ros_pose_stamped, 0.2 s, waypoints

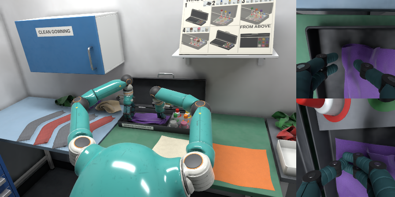R 682 52 22, 47 1 -88, -88 1 -47, 0, tips 0 -4 144, 12 3 146, -12 2 146. L 590 235 49, -5 0 -100, 100 -4 -5, 27, tips 0 23 145, 12 -21 147, -12 -22 147. Base. Camera -465 -302 698, 85 33 -42, 33 -94 -8
right_pose: {position: {x: 0.6823, y: 0.0522, z: 0.0224}, orientation: {x: -0.683, y: 0.690, z: -0.167, w: 0.173}}
right_gripper: {position: 0.0000}
right_thumb: {thumb_x: 0.0000, thumb_y: -0.0039, thumb_z: 0.1445}
right_index: {index_x: 0.0115, index_y: 0.0027, index_z: 0.1456}
right_middle: {middle_x: -0.0115, middle_y: 0.0021, middle_z: 0.1461}
left_pose: {position: {x: 0.5904, y: 0.2355, z: 0.0492}, orientation: {x: -0.722, y: -0.691, z: 0.018, w: 0.014}}
left_gripper: {position: 0.0269}
left_thumb: {thumb_x: 0.0000, thumb_y: 0.0226, thumb_z: 0.1453}
left_index: {index_x: 0.0115, index_y: -0.0212, index_z: 0.1467}
left_middle: {middle_x: -0.0115, middle_y: -0.0215, middle_z: 0.1465}
base: {forward: 0.0000, left: 0.0000, turn_left: 0.000}

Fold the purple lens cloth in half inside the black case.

right_pose: {position: {x: 0.6835, y: 0.0526, z: 0.0223}, orientation: {x: -0.684, y: 0.690, z: -0.165, w: 0.169}}
right_thumb: {thumb_x: 0.0000, thumb_y: 0.0030, thumb_z: 0.1411}
right_index: {index_x: 0.0115, index_y: -0.0019, index_z: 0.1432}
right_middle: {middle_x: -0.0115, middle_y: -0.0036, middle_z: 0.1435}
left_pose: {position: {x: 0.5908, y: 0.2345, z: 0.0395}, orientation: {x: -0.719, y: -0.694, z: 0.023, w: 0.019}}
left_gripper: {position: 0.0270}
left_thumb: {thumb_x: 0.0000, thumb_y: 0.0223, thumb_z: 0.1453}
left_index: {index_x: 0.0115, index_y: -0.0211, index_z: 0.1467}
left_middle: {middle_x: -0.0115, middle_y: -0.0213, middle_z: 0.1465}
